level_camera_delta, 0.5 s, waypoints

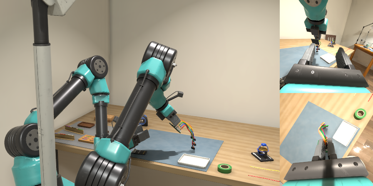R 179 563 1651, 64 75 18, 29 -2 -96, 11. L 22 577 1539, 88 -30 37, 38 0 -92, 62. Camera 739, 0 25 97, 100 -1 0

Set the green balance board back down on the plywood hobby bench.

R517577553512508463489 L500500500500500500500
